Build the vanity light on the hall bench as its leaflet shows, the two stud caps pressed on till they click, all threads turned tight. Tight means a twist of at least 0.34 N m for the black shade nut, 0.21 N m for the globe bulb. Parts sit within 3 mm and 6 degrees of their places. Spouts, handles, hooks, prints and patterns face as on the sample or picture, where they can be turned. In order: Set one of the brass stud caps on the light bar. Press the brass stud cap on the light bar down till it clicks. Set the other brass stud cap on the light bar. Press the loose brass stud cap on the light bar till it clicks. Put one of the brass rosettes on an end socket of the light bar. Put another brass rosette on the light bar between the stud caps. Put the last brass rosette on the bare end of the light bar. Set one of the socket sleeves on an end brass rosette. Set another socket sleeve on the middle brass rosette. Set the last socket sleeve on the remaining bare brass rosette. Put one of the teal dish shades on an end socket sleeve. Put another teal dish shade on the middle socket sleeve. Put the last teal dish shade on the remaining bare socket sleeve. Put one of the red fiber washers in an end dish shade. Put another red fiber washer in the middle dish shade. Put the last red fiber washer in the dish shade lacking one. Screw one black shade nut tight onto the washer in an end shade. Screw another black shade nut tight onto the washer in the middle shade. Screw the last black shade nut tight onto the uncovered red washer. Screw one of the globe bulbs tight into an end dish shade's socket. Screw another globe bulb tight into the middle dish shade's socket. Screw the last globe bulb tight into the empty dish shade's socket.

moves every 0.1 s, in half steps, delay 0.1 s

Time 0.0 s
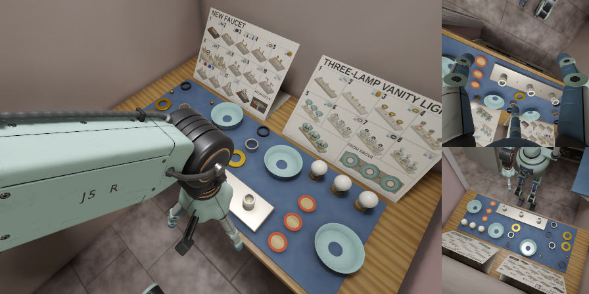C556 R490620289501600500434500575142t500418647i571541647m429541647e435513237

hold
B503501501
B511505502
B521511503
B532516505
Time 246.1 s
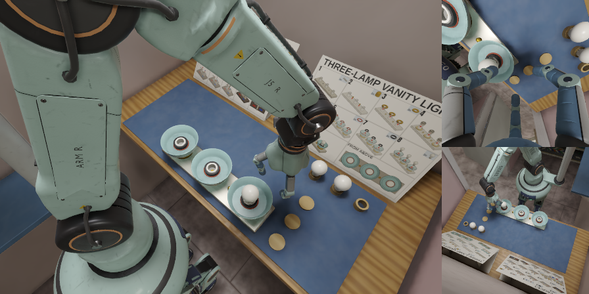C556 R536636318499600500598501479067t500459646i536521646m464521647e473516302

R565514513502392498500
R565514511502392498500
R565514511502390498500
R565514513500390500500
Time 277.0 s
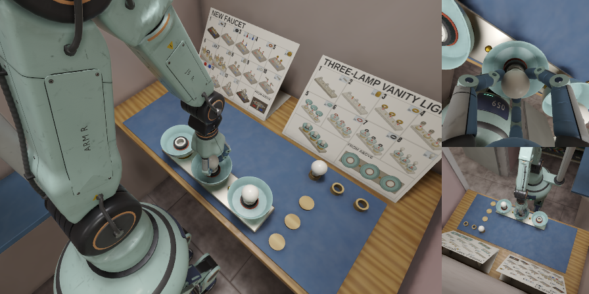C556 R486653342500600500566500425041t500472646i526512646m477517646e460514311

R500496500500544500500t500518492i473491488
R500500500500482500500m519482488
Ri472494488m518480488
hold
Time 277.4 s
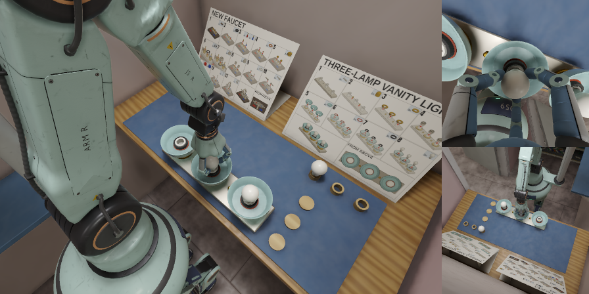C556 R487653342500600501564500423040t500472646i523513645m474515646e460514311

Ri477491490m523483488
hold
R498500498500504500500t500519492i475490489m524482487
R498500498498508502500
R498498498498512502500
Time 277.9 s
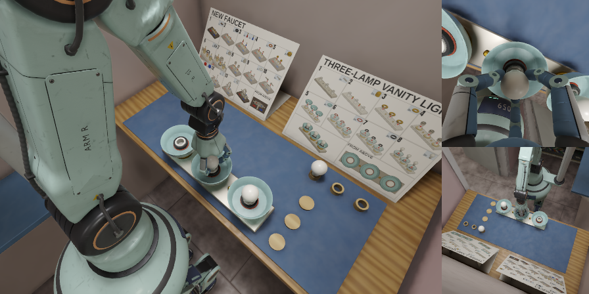C556 R487653342500600500563500422040t500472646i523513645m475515646e461514311

R498500498500514500500
R498500498500512500500
Ri474493489m521481487
hold
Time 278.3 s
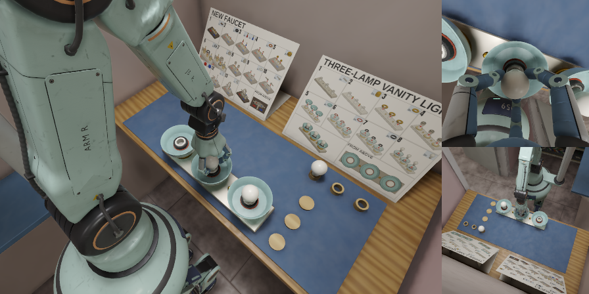C556 R486653342500600500557500418040t500472646i525511646m476516646e460514311

Rt500518492i474495489m519480488
hold
Rt500510496i486496495m512490494
R498498500t500501500i498500500m501499500
R498496500t500498500i501501500m498501500
R500492500t500496500i502502500m497501500
R500484500500490500500t500491500i508506500m492503500
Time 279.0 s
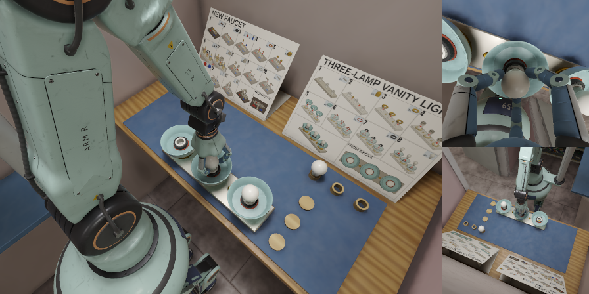C556 R486653342500600500557500418045t500469646i528512646m475518646e460513310

R500470500500462500500t500488500i510509500m488504500
R502452500500434500500t500492500m491503500
R510428501502410502500i504504500m495501500
R530426502502398502500i500501500
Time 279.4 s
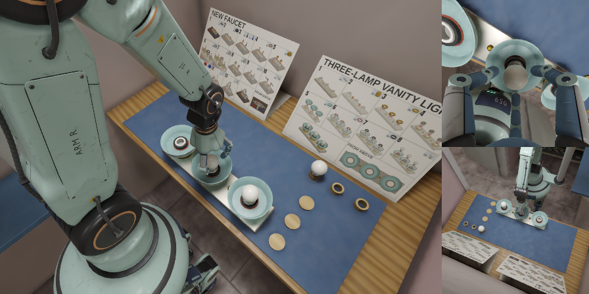C556 R487645341500600500581500442067t500458646i537520646m464521646e453510302

R562448501500392502500
R590480501500392500500
R600502501500392500500
R600512501500390500500
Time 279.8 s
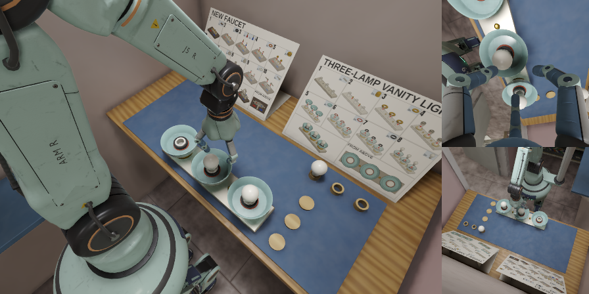C556 R501635341500600500598500518067t500458646i536521646m464521646e457511303

R598520501500392500500
R600524499502392498500
R600524499502392498500
R600524499500390498500
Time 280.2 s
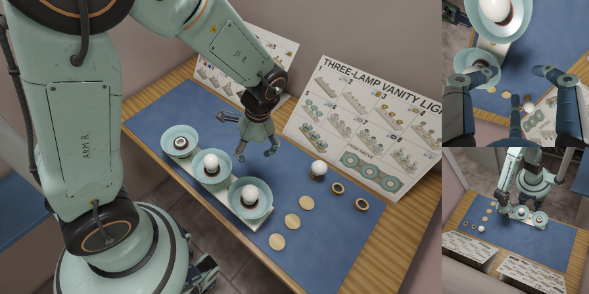C556 R523639341499600500556500583067t500458646i536521646m464521646e472517310

R598526501500390498500
R598526501502392498500
R598526501502392500500
R596526501502392498500
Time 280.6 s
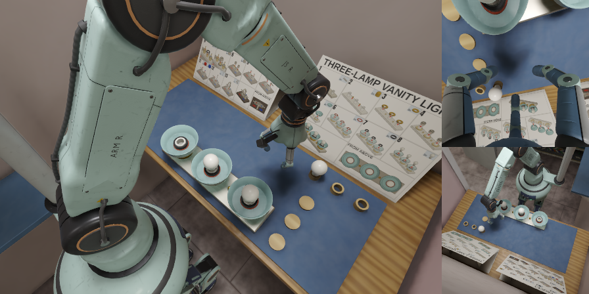C556 R544645341499600500478500597067t500458646i536521646m464521646e487526314

R596528501502392498500
R594530501500392498500
R594538501502390498500
R578540500502398498500
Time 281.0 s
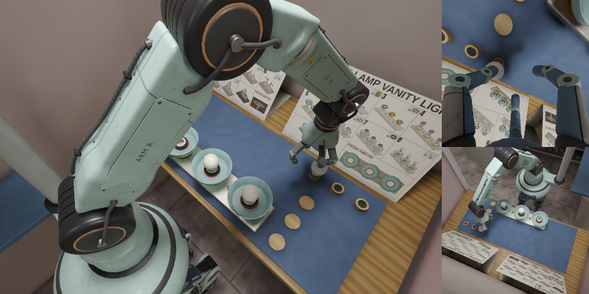C556 R565651341499600499414499551067t500458646i536521646m464521646e502539316

R546540500502414498500
R516532501500440498500
R502516500500472498500
hold
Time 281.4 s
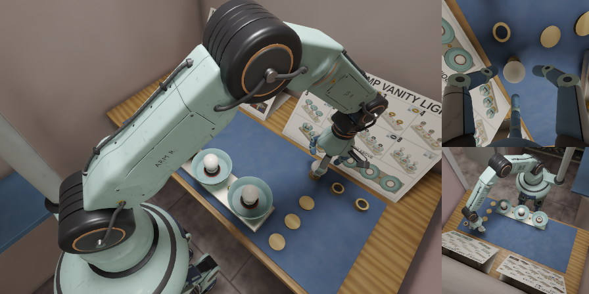C556 R573658341499600499400499499067t500458646i536521646m464521646e507546317

hold
R500500502
hold
hold
hold
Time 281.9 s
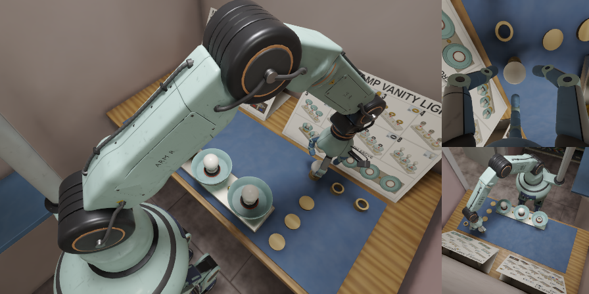C556 R573658341500600500400500499067t500458646i536521646m464521646e507545317

R502532500500498500500t500510500i491495500m509495500
R502558502t500511500i490494500m510494500
R502550502t500507500i494497500m506496500
R500522502t500503500i495497499m504497499
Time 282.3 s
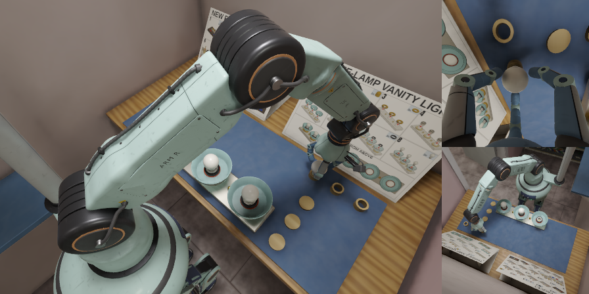C556 R574667341499600499400499498049t500468646i528516646m472516646e510550318

Rt500503500i497499500m503499500
Rt500502500i496498499m503499500
Rt500505499i493496498m507496499
R502500500i492495497m507495497
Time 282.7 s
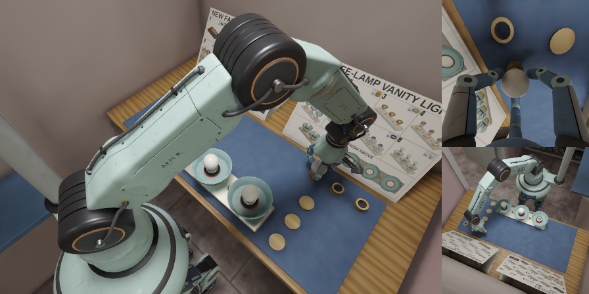C556 R574667341500600500400500498045t500469646i526515646m474515646e510551318

Rt500506498i492495497m508495497
hold
Rt500507498i493496498
hold
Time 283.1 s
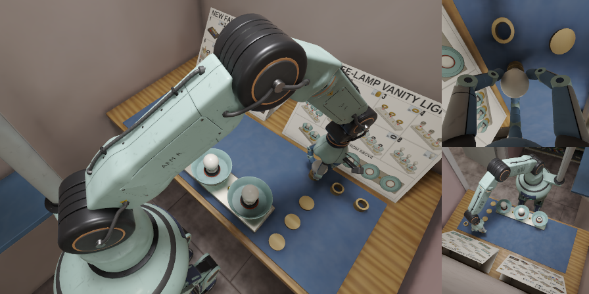C556 R574667341500600500400500498043t500470646i525514646m474515646e510551318

Rm507496498
hold
R500498500t500507498i491495497m509495497
R500482500t500511497i486492495m514492495
R496464502
R478442505500492500500t500511496
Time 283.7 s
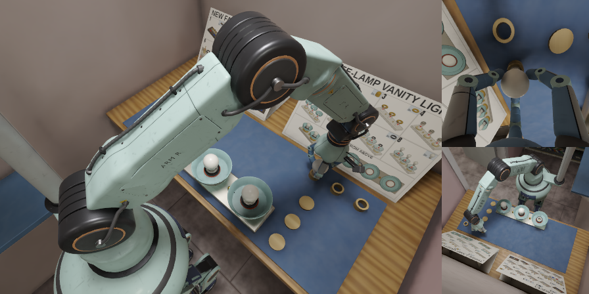C556 R574664341500600500400500498042t500471646i525514646m475514646e509548318

R455430510500484500500t500510497i488493496m512493496
R429436514500478500500t500508497i489494496m510494496
R411454519500474500500i490494497
R401468523500472500500t500507498i491494497m509494497
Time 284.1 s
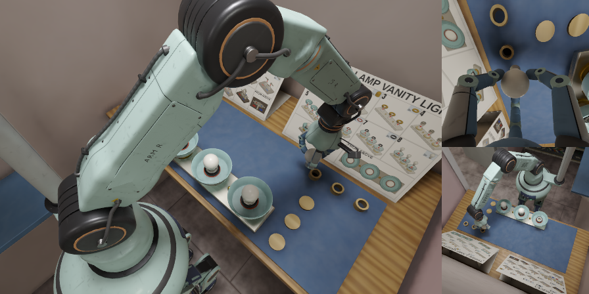C556 R560651344501600500402501482042t500470646i525514646m475515646e497535317

R397474523500470502500
R395478523500470502500
R395480523500472502500
R397482525500472502500i491495497m508495497
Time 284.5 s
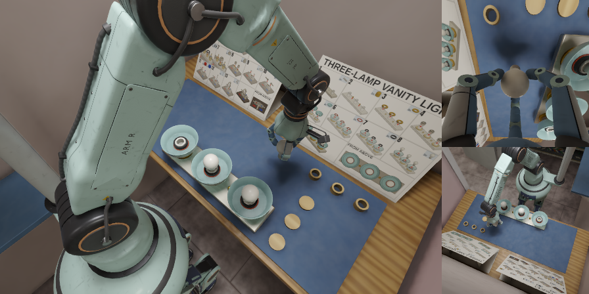C556 R537646350501600500408501462043t500470646i525514646m475514646e482524317

R397482525500472502500t500507498i492495497
R399482525498472500500
R395480523498472500500
R395480523500472502500
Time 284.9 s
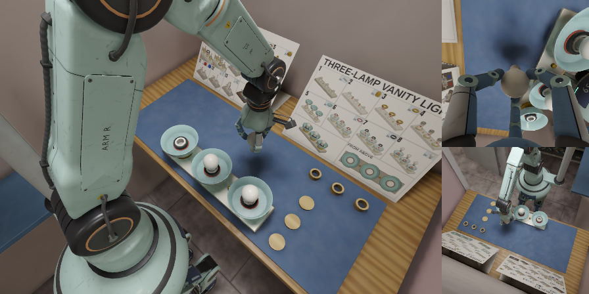C556 R515642355502600499418501443043t500470646i525514646m475514646e468517315

R397482523502470504500
R401482523502470504500
R401482523500472502500
R399482523500472502500
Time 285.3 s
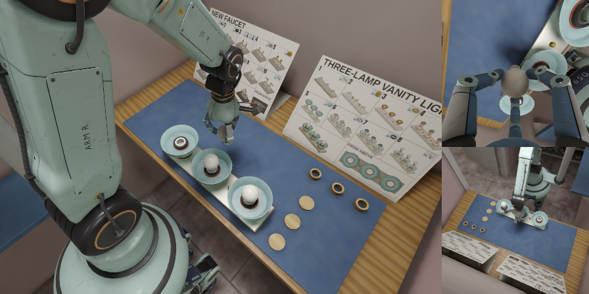C556 R492638360501600500432501426043t500470646i525514646m475514646e458513311

R397484523500470502500
R397490523500472502500
R397498525500472502500
R403518523500472502500
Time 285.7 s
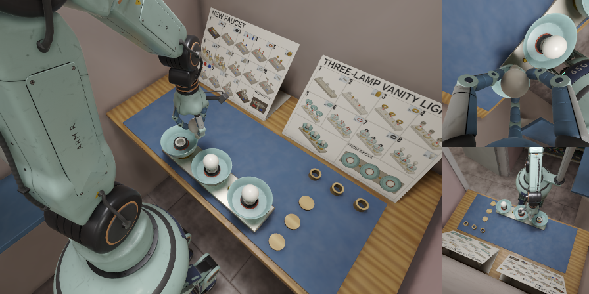C556 R470636365501600500450500413043t500470646i525514646m475514646e451511308

R417538520502472504500
R449546513502476504500
R480540507500482502500
R496524502500490502500
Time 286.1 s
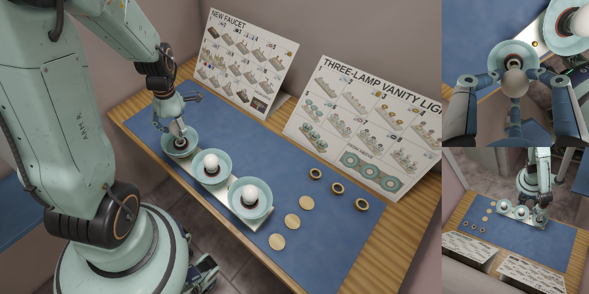C556 R458644368500600500466500406043t500470646i525514646m475514646e450513315

hold
hold
hold
hold
R500506504
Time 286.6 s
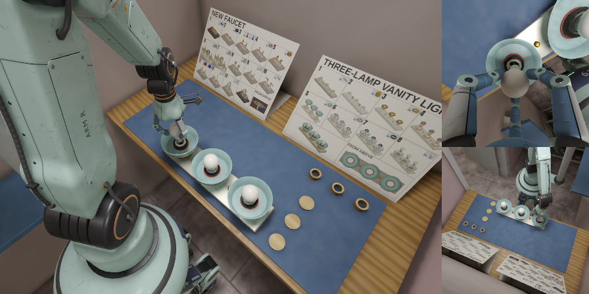C556 R458645368500600500468500405043t500470646i525514646m475514646e450513316

R500514506
R502518504
R502516500
R500516500
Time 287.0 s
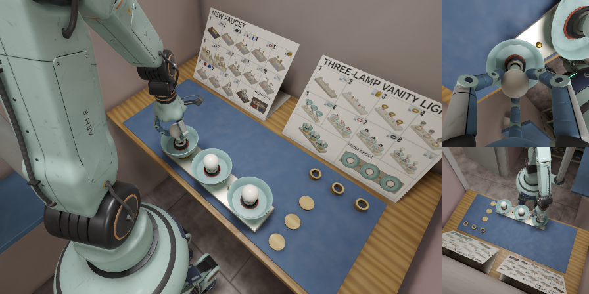C556 R458648369500600500468500405043t500470646i525514646m475514646e451515320

R500516500500500498500
R500510500
hold
hold
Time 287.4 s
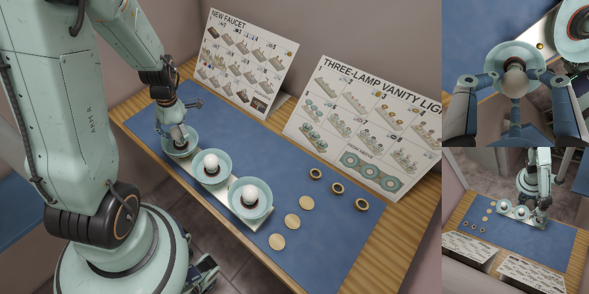C556 R458651369500600500468500405042t500471646i525514646m475515646e451515321

R500502502500546500500
R500502502500592500500
R500502502500612500500m507493498
R500502502500614500500
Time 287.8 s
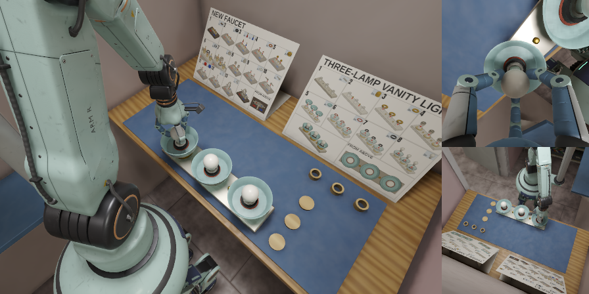C556 R458651369500600500431500427042t500471646i525514646m475515646e451515321

R500502502500614500500
R500502502500614498500
R500502502500616498500
R500502502500614500500t500506498i492496498m506494498
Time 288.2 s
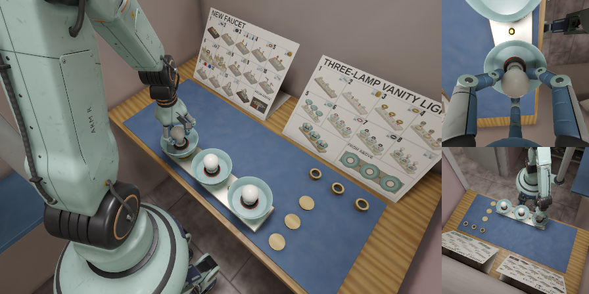C556 R458651369500600500400500503042t500470646i526514646m475514646e451515321

R500502502500612500500
R500502502498614500500i493497498m505495498
R500502502500616500500
R502502502500614500500
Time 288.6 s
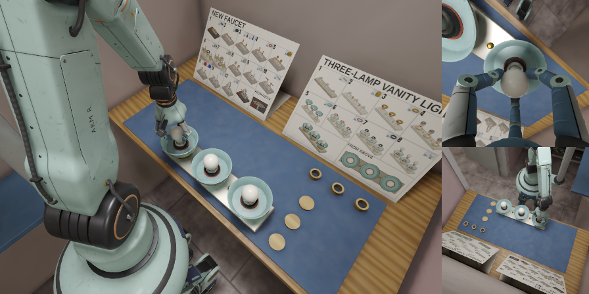C556 R458651369500600500435500576043t500470646i525514646m475514646e451516322

R502502502500614500500t500508498i492496498m507495498
R502502502500614500500
R500502502500614500500t500508497m507495497
R500502500500614500500
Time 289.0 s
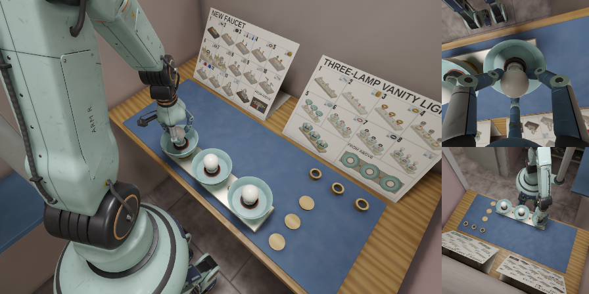C556 R458651369500600500514500599042t500469647i525513646m475514646e452516322

R502502500500612500500t500507498i493497498
R502502500500614500500t500508497
R500502500498612500500t500510497i491495497m509494497
R500502500498612500500i490495497m510494497
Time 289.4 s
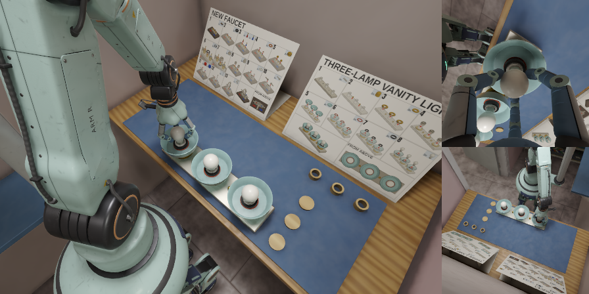C556 R458651369500600500583500555042t500470646i525514646m474514646e452516322

R500502500500612498500t500510497i490494496m511493496
R500502500500612498500
R500502500500614500500i491494497m510493496
R500502500500612500500
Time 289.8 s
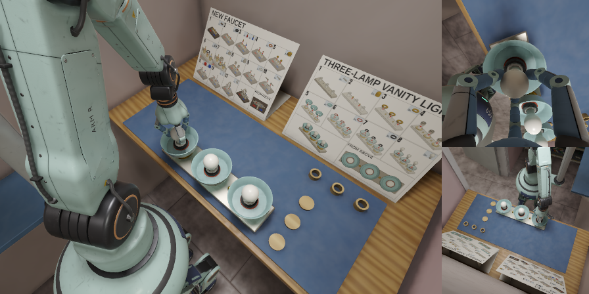C556 R458651369500600500597500475042t500470646i524514646m474514646e452516322

R500500500500612500500
R500500500500614500500
R500502502500614498500t500508497i492494497m509494496
R498502502500606498500m509494497
